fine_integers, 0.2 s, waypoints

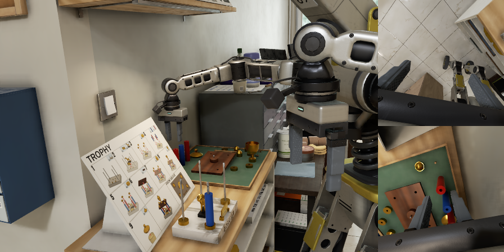R 482 -466 147, 0 0 -100, 80 -60 0, 37. L 342 344 305, 0 0 -100, 0 -100 0, 110. Base. Camera 629 843 535, -15 -96 -25, -98 17 -6
48221,-46580,14657,-28053,-14103,-20,3688,34201,34372,30477,31414,25,3,11000,0,0,0

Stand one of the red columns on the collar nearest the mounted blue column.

48222,-46585,14154,-28064,-14100,-28,3688,34180,34367,30489,31418,23,1,11000,0,-3,-2
